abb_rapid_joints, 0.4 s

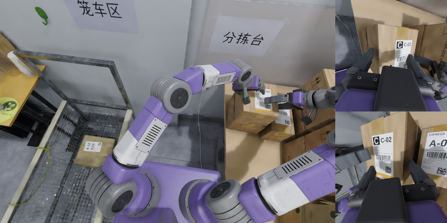R joints 46 34 9 78 16 65 -49, 472 -419 946, 27 52 -81, 11 -86 -51, 94. L joints -31 71 19 57 -22 36 40, 523 -317 947, 21 -56 -80, -20 -83 52, 94. Torso joints 193. Camera 33 8 1612, 44 6 -89, 14 -99 0
T_ROB_R: MoveAbsJ [45.6,33.6,8.8,77.7,15.9,64.9,-49.3], vmax, fine, tool0;
T_ROB_R: g_MoveTo 94.0;
T_ROB_L: MoveAbsJ [-30.7,71.3,18.7,57.0,-22.2,35.6,40.1], vmax, fine, tool0;
T_ROB_L: g_MoveTo 94.0;
Set_torso [193.3];

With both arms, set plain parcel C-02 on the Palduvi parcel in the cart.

T_ROB_R: MoveAbsJ [44.4,31.9,9.1,80.7,16.0,63.0,-48.3], vmax, fine, tool0;
T_ROB_L: MoveAbsJ [-32.4,72.8,18.5,53.7,-22.0,37.2,40.7], vmax, fine, tool0;
